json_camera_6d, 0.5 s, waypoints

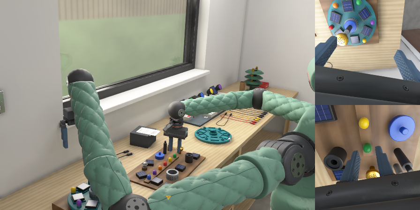R 87 223 1696, -3 95 31, -92 -15 37, 30. L -261 122 1173, -4 95 31, -81 16 -57, 110. Base. Camera 804, 4 -95 -31
{"right": {"position": [0.087, 0.223, 1.696], "rotation": [-0.400, 0.274, -0.874, -0.916, -0.155, 0.371], "gripper": 0.030}, "left": {"position": [-0.261, 0.122, 1.173], "rotation": [0.591, 0.273, -0.759, -0.805, 0.157, -0.571], "gripper": 0.110}, "base": [0.000, 0.000, 0.000]}

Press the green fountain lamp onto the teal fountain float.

{"right": {"position": [0.088, 0.240, 1.702], "rotation": [-0.393, 0.278, -0.876, -0.919, -0.157, 0.362], "gripper": 0.030}, "left": {"position": [-0.261, 0.123, 1.172], "rotation": [0.591, 0.274, -0.758, -0.806, 0.157, -0.571], "gripper": 0.110}, "base": [0.000, 0.000, 0.000]}
